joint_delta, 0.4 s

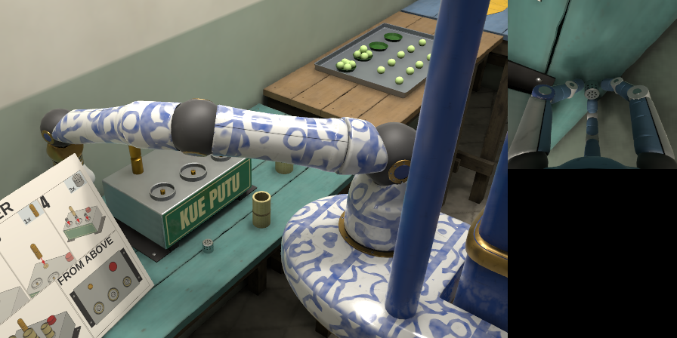R joints -46 75 -50 50 44 64 9, 656 270 759, 15 -8 -99, 99 3 15, 30, tips 0 -23 146, 20 12 147, -20 11 147. Torso joints 465. Base. Camera -276 788 1573, 52 -63 -57, -77 -63 0

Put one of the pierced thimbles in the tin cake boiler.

R498497500507500498497485t500511500i495497500m505497500 B500500500
